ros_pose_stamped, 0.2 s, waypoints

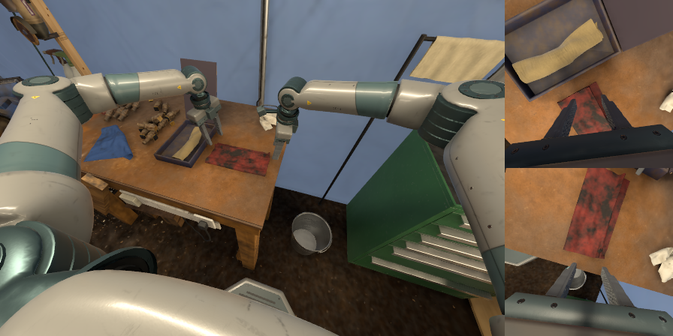R 646 91 141, 11 11 -99, 97 18 13, 60. L 653 373 128, 9 -7 -99, 94 -31 11, 60. Base. Head 18 50. Camera 130 26 641, 61 20 -77, 31 -95 0
right_pose: {position: {x: 0.6455, y: 0.0914, z: 0.1409}, orientation: {x: 0.634, y: 0.770, z: 0.079, w: 0.006}}
right_gripper: {position: 0.0601}
left_pose: {position: {x: 0.6533, y: 0.3726, z: 0.1281}, orientation: {x: 0.809, y: 0.585, z: 0.018, w: 0.055}}
left_gripper: {position: 0.0599}
base: {forward: 0.0000, left: 0.0000, turn_left: 0.000}
head: {pan: 0.313, tilt: 0.873}

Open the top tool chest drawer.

right_pose: {position: {x: 0.6312, y: 0.0690, z: 0.1568}, orientation: {x: 0.606, y: 0.791, z: 0.086, w: 0.000}}
left_pose: {position: {x: 0.6503, y: 0.3737, z: 0.1371}, orientation: {x: 0.862, y: 0.504, z: 0.019, w: 0.048}}
base: {forward: -0.0001, left: 0.0002, turn_left: 0.000}
